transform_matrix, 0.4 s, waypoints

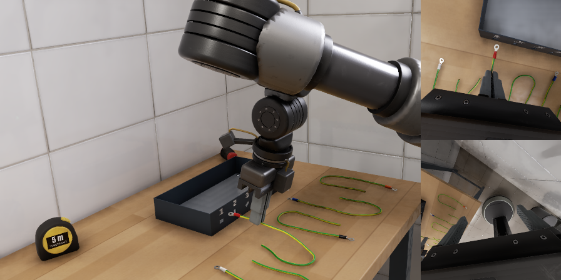R 488 15 1132, 0 0 -100, 0 -100 0, 110. L 279 533 897, 18 17 -97, 70 -71 0, 3. Camera -516 699 1298, 95 -10 -29, -13 -99 -6
right matrix: 1.000 0.000 0.000 0.488 0.000 -1.000 -0.001 0.015 0.000 0.001 -1.000 1.132; gripper: 0.110
left matrix: 0.687 0.704 0.180 0.279 0.682 -0.710 0.172 0.533 0.249 0.004 -0.968 0.897; gripper: 0.003

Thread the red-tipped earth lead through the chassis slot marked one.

right matrix: 1.000 0.000 0.000 0.489 0.000 -1.000 -0.001 0.014 0.000 0.001 -1.000 1.131
left matrix: 0.680 0.711 0.181 0.277 0.686 -0.703 0.188 0.537 0.261 -0.003 -0.965 0.876; gripper: 0.000
